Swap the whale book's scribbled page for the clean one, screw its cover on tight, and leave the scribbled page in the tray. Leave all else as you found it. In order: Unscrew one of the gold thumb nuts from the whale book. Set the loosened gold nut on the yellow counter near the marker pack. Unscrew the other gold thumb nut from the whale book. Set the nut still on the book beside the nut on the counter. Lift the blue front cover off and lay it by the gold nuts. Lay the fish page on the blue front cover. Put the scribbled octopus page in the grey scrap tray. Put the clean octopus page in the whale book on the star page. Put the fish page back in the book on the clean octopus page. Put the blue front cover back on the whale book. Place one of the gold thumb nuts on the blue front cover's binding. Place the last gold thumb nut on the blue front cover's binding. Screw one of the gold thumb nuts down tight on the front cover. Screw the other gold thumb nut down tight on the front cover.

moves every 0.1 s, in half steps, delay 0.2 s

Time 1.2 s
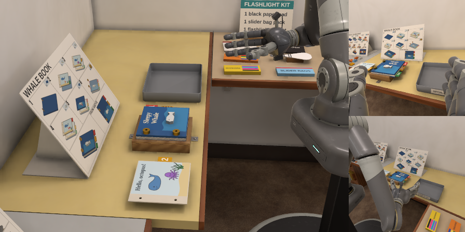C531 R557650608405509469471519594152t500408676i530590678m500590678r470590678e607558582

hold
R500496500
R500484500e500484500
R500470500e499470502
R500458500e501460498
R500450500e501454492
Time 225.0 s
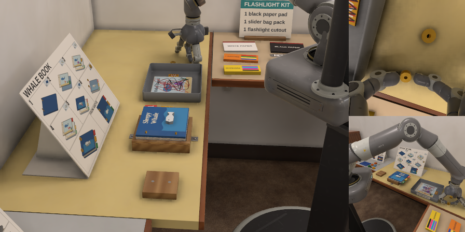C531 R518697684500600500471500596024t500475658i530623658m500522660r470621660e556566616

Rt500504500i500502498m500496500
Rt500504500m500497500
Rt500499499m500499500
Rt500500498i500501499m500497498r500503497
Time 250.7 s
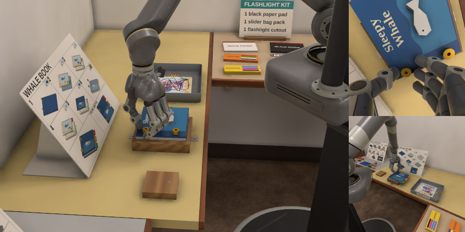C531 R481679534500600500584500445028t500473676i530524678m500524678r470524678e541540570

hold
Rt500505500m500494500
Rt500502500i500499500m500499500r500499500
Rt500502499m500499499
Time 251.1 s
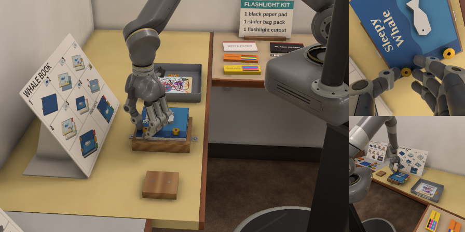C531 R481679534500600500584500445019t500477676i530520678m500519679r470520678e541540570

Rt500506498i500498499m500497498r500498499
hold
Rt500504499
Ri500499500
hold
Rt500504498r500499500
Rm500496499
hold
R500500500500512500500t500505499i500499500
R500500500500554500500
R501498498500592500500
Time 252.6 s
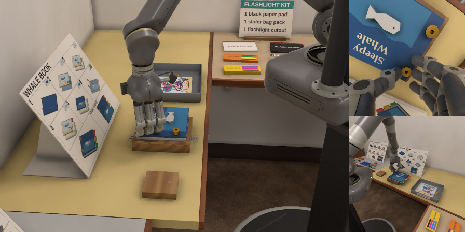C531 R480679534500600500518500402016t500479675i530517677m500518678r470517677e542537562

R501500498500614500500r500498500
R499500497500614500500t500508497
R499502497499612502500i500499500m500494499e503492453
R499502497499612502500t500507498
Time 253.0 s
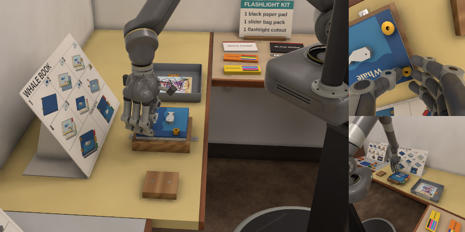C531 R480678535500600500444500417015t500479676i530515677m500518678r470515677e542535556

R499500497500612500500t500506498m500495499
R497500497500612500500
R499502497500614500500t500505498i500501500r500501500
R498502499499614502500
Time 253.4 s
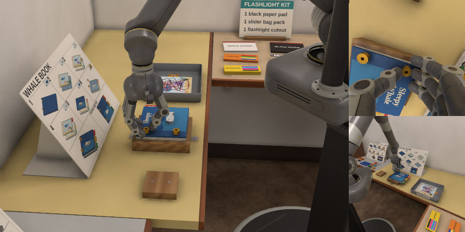C531 R481678535500600500401500490015t500479676i530515677m500518679r470515677e543534547

R498502499499612502500t500504499m500496499
R498502499500612500500
R498502499500612500500
R498502499500612500500t500505499m500495498
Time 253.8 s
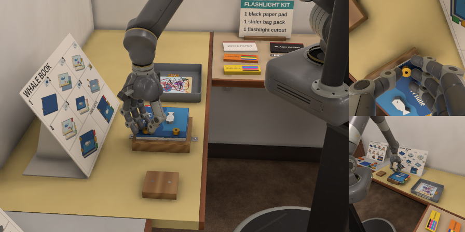C531 R481678535500600500429500570016t500479675i530516677m500518679r470515677e544534538

R500502500502614501500
R500502500502614501500t500504499
R500502500500612500500m500495498
R500502500500612500500t500502499m500495498
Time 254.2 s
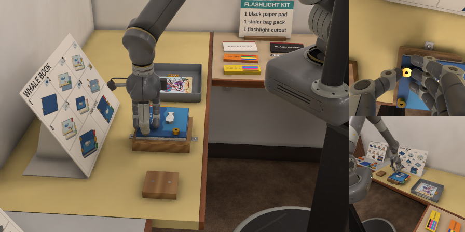C531 R481678535500600500520500598015t500480676i530516677m500519679r470515677e545535525

R500502500500612500500i500501500r500501500
R501502498502614501500m500497499
R501502498502614501500t500501500i500500501m500499500r500500501
R501500498500604500500t500499500i500501500m500501500r500501500
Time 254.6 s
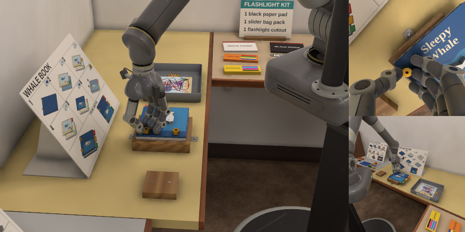C531 R481678535500600500582500557016t500480675i530516677m500519678r470516677e546537517

R500502500500562500500t500498500i500502500m500502500r500502500
R500502500500520500500t500496500i500503500m500503500r500503500
R502500501i500503500r500503500
hold
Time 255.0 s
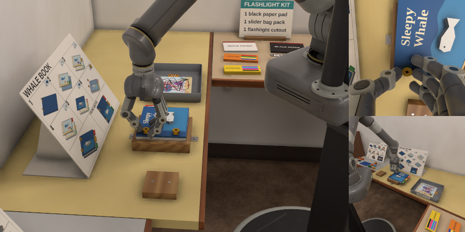C531 R481679534500600500600500498020t500478676i530518677m500522679r470518677e547541507

R500500500500492500500t500499500i500502500r500502500
R499500502500452500500i500502500r500503500
R501498503500408500500i500502500m500500499
R501496503500390500500
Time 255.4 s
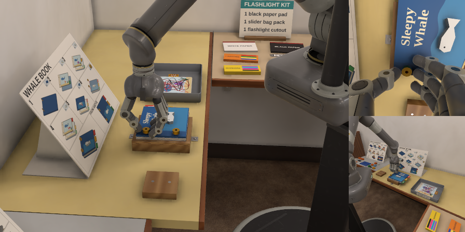C531 R481679535500600500599500515024t500476676i530521678m500523679r470520677e547540510

R499498502500386500500
R498500499500386500500
R500500500500386500500
R499498502500388500500
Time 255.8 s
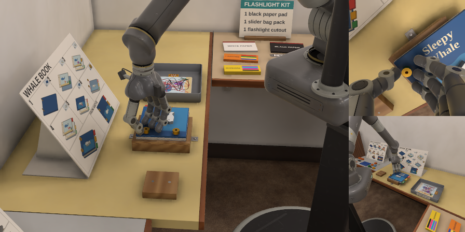C531 R481678535500600500561500579023t500476676i530522678m500523678r470522677e546537518

R499500502500388500500
R498500499500388500500
R498500499500388500500
R500498500500388500500
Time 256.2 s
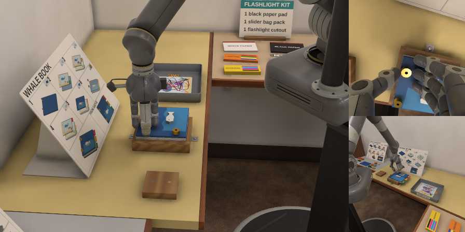C531 R480679535500600500478500598024t500476676i530522678m500523678r470522677e545534529

R500500500498388499500
R500500500498388499500
R500500500500388500500
R501500498500388500500
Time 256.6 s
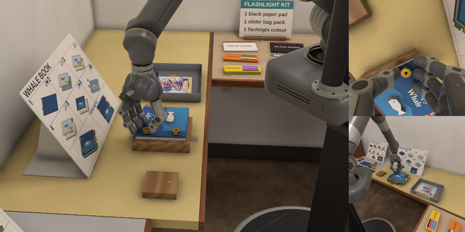C531 R480678535500600500406500535024t500476676i530522678m500523678r470522677e544534542

R501500498500388500500
R500500500500388500500e497504531
R503500499500388500500
R501500498500388500500
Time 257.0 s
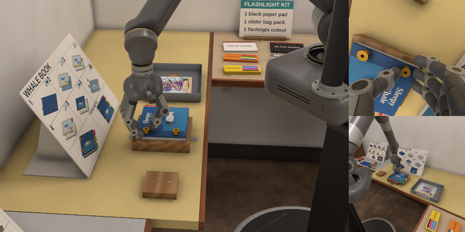C531 R480678535500600500413500450024t500476676i530522678m500523678r470522677e543534550

R500500500500388500500
R502500501500388500500
R503500499500388500500
R502502501500390500500
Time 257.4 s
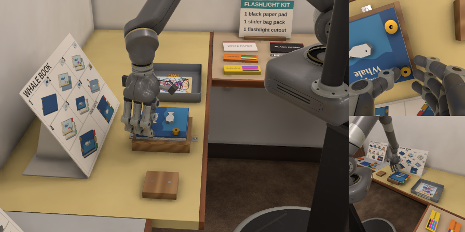C531 R480678534500600500472500404024t500476676i530522678m500523678r470522677e543535557

R502504501500392500500t500503500i500498500m500497500r500498500
R502504501500394500500t500505500i500496500m500496500r500497500
R500500500500396500500t500499500m500496500
R500500500500430500500t500501500i500501501m500501500r500501501
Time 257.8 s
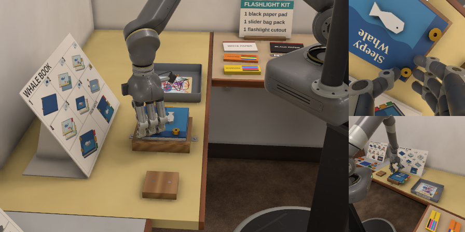C531 R481679534500600500563500422020t500477676i530520678m500521678r470521677e542539567

R500500500500474500500t500503499i500501500m500500499r500501500
Rt500507497i500499499m500498499r500499499
Rt500509497i500496499m500495499r500496499
R503500499500504500500t500507498i500497500m500496500r500497500
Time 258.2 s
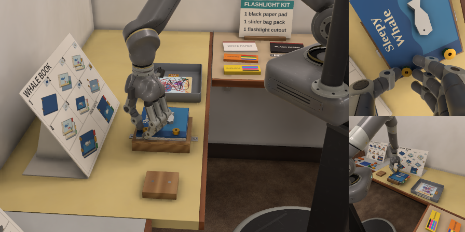C531 R481679534500600500584500446019t500478676i530520678m500520677r470521678e541540570

R503500499500538500500i500499500m500496499r500498500
R501500498500582500500t500506498i500499499
R501500498500604500500
R501500498500610500500t500507498i500499500m500495499r500498500
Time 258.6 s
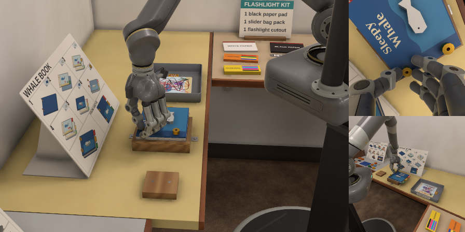C531 R480679534500600500564500423016t500480675i530517677m500519678r470518677e542539568

R501500498500612500500
R502500496500614500500
R502500496500614500500i500499500
R500500496498614499500t500508498
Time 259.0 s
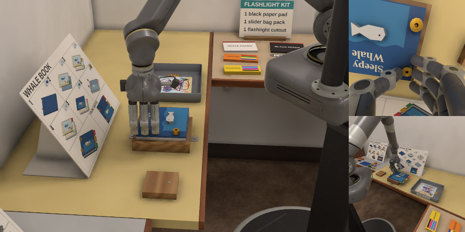C531 R480679535500600500494500400016t500480675i530516677m500519678r470516677e542537562

R499500497498614499500
R499500497500614500500e502492451
R498500495500616500500t500507498
R498500495500616500500t500506498r500501500
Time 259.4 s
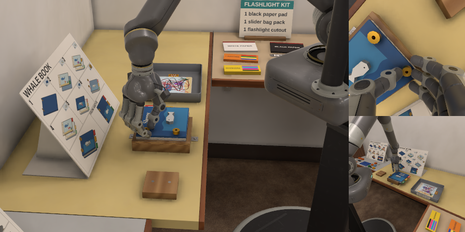C531 R480679535500600500420500440016t500480676i530515677m500519678r470516677e542535554

R496502498499614502500i500501500m500496499
R496502498501614503500t500505498m500497499
R496500498502614501500r500501500
R498500499500616500500
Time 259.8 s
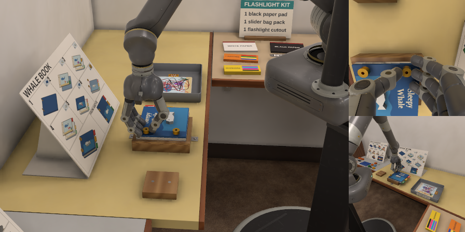C531 R481679535500600500403500524016t500480676i530516677m500519678r470516677e543534543

R498500499499616502500m500496498
R498500499501614503500t500505498m500495498
R497500501502614501500r500499500
R499500502500616500500t500506498i500499500m500494498
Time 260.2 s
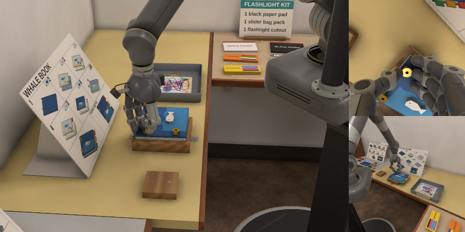C531 R481679535500600500467500594016t500480675i530516677m500519678r470517677e544534531

R499500502500614500500t500507498
R500500500502614501500
R502502501502612501500t500506498i500499500r500499500
R502502501500612500500
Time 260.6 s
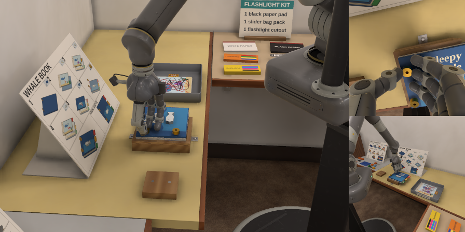C531 R481679535500600500552500585015t500481675i530515677m500520678r470516677e545536521

R502500501500614500500t500502499m500497499
R503500499500614500500t500499500i500501500m500500501r500501500
R503502499500582500500t500498500i500502500m500502500r500503500
R500500500500534500500t500497500i500504500m500503500r500504500
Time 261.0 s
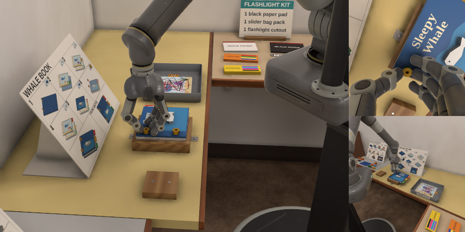C531 R481679535500600500597500524016t500481675i530515677m500520678r470516677e546539512

hold
Rr500502500
hold
R500500500500468500500i500502500r500501500
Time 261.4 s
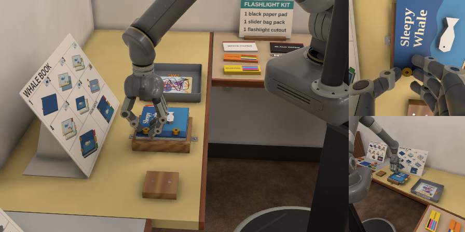C531 R481679535500600500600500498021t500478675i530518677m500522678r470519677e547541508

R502498501500422500500t500499501i500503501r500502501
R501496503500394500500r500502501
R499498502500388500500t500498501i500502501r500502501
R498500499500388500500t500499500
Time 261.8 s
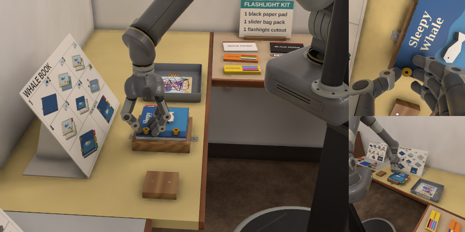C531 R481679535500600500593500537023t500477676i530521677m500523678r470520678e547539511

R498500499500388500500i500501500r500501500
R499498502500388500500
R499498502500386500500
R500500500500386500500
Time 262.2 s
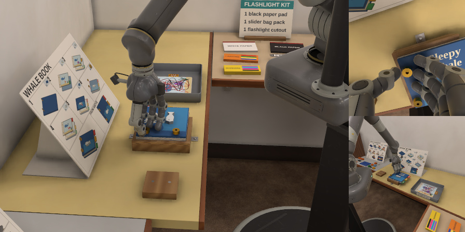C531 R481679535500600500520500598024t500476676i530522678m500523678r470522678e545535525

R500500500500388500500
R500500500498388499500
R498500499498388499500
R498500499500388500500
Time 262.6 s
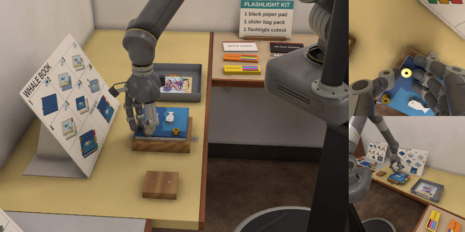C531 R480679535500600501446499584024t500476676i530522678m500523678r470522678e544534532

R501500498500388500500
R503500499500388500500
R500500500500388500500
R500500500500388500500
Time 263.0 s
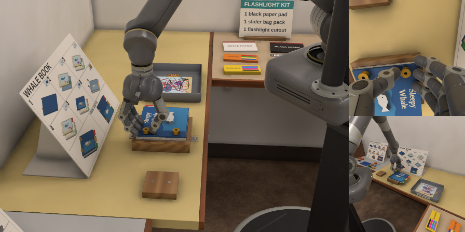C531 R480679534500600500400500501024t500476676i530522678m500523678r470522678e543534545

R501500498501388498500
R501500498501388498500e498508534
R500500500498388499500
R502500501498388499500
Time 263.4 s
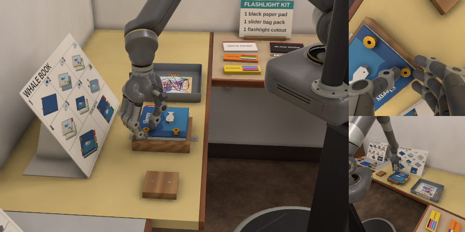C531 R480679534500600501435500424024t500475676i530522678m500523678r470522678e543535553

R502500501500388500500
R503502499500388500500
R502502501500390500500
R502502501500392500500t500505500i500496500m500495500r500495500
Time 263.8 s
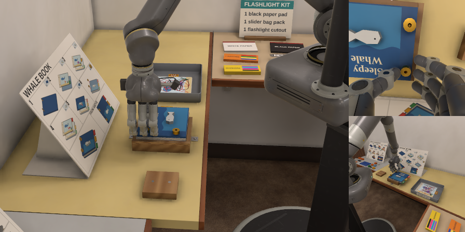C531 R481679534500600500507500400024t500475676i530522678m500523678r470522678e542537561

R500502500500394500500
R500502500500414500500t500501500i500501500m500499500r500499500
R502500501500458500500t500502498i500501499m500500499r500501499
R502500501500490500500t500505497i500499499m500499498r500500499
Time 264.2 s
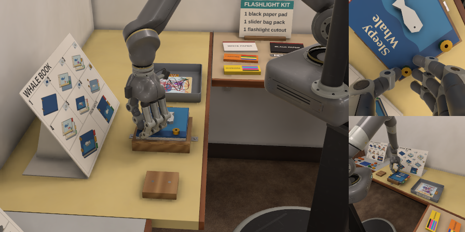C531 R481679534500600500581500442019t500478676i530519678m500520678r470518678e541541570

Rt500508497i500497499m500497499r500498499
hold
R501500498500522500500m500497499r500498499
R501500498500566500500i500498500m500495499r500498500
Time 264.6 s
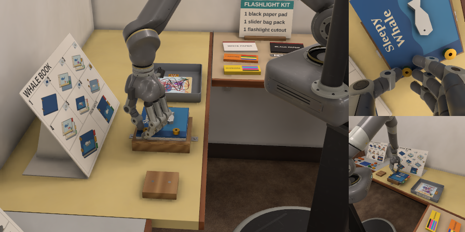C531 R481679535500600500584500446017t500479675i530519677m500520677r470518677e541541571

R501500498500598500500r500498500
R501498498500608500500e501484459
R501500498500610500500i500499500
R502500496500612500500t500506498i500499500r500499500
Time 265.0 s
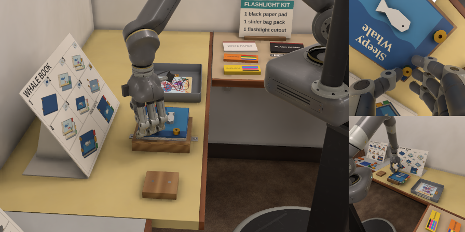C531 R480679535500600500544500410016t500480675i530517677m500520678r470516677e542539567

R502500496500614500500
R500500496500614500500t500507498
R500500496500614500500
R500500496499614502500
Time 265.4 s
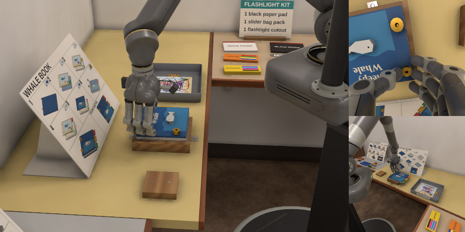C531 R480679535500600501460501408016t500480675i530516677m500519678r470515677e542536558

R497500497499614502500
R497500497499614502500
R497500497499614502500
R497500497499614502500i500499500m500496499r500499500
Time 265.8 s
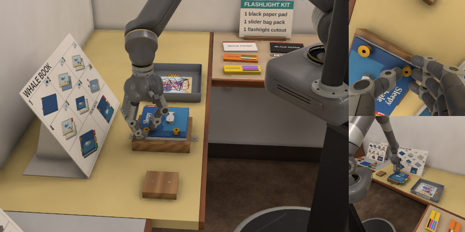C531 R481679535500600500404500472016t500479675i530516677m500519678r470515677e543535549

R497500497500614500500
R496500498500614500500e503502449
R496500498499616502500m500494498
R498500499501616503500
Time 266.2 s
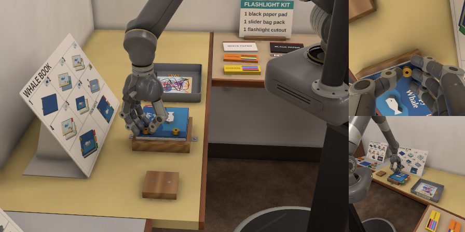C531 R481679535501600500417501556015t500481675i530515677m500519678r470515677e543534540

R497500501502614501500
R497500501500614500500t500505499
R499500502500614500500
R500502500502614501500t500504499
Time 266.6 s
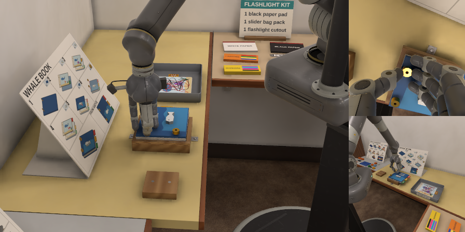C531 R481679535500600500491500600015t500481675i530515677m500519678r470514677e545535529

R500502500502614501500t500503499i500501500m500495498r500501500
R502500501500612500500m500496499
R502502501500612500500t500502499m500497499
R502502501502612501500t500501500i500499500m500499500r500499500
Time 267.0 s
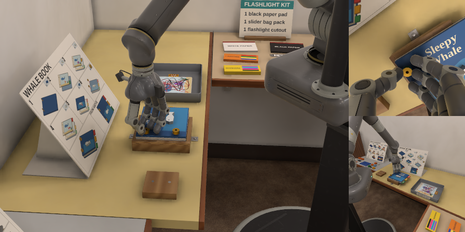C531 R481679535500600500579500562015t500481675i530516677m500519678r470515677e546538516

R500500500502598501500t500499500i500501500m500501500r500501500
R500500500500554500500t500498500i500502500m500503500r500502500
R502502501500516500500t500497500i500504500m500504500r500504500
Rm500503500
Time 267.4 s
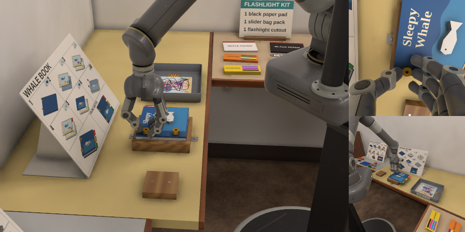C531 R481679534500600500600500499018t500479676i530516677m500521678r470516677e547542507

Rt500498500m500501500
R500500500500484500500
R500498500500440500500m500499500
R499496502500402500500r500502500
